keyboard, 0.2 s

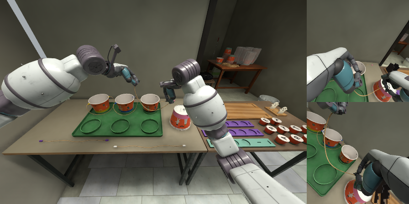R 95 355 523, 7 100 5, -23 -4 97, 0, tips 24 44 133, 28 69 135, 9 56 79. L -91 248 542, 66 74 9, 19 -5 -98, 0, tips 26 -45 133, 28 -69 135, 9 -56 79. Base. Head 0 35. Camera 1415, 0 57 82, 100 0 0

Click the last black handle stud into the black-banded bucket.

R> d13 f5 k2 e5 j9 L> a12 f48 s12 e5 j9
